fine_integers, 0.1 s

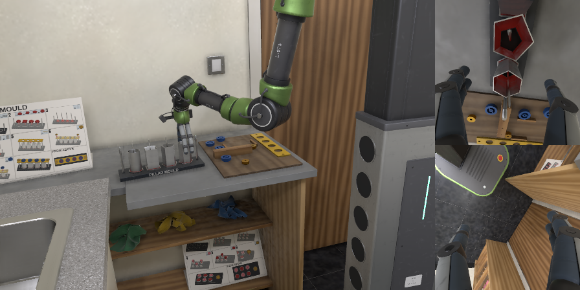R 179 -159 904, 26 16 -95, 72 62 30, 126, tips 0 -75 146, 12 74 147, -12 74 147. L 462 515 951, -1 0 -100, 99 15 -1, 126, tips 0 74 146, 12 -71 147, -12 -70 147. Base. Camera -814 583 1384, 93 -14 -33, -17 -98 -6
17916,-15927,90417,12410,26693,3876,12610,0,-7490,14557,1151,7370,14671,-1152,7370,14671,46234,51480,95064,-20405,-23836,68,12610,0,7431,14564,1152,-7115,14741,-1152,-7022,14709,0,0,0

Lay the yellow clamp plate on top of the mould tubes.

17895,-15942,90417,12413,26696,3879,12610,0,-7483,14560,1151,7360,14675,-1152,7360,14675,46224,51505,95332,-20405,-23837,67,12610,0,7481,14569,1152,-7420,14633,-1152,-7405,14625,-1,-4,1
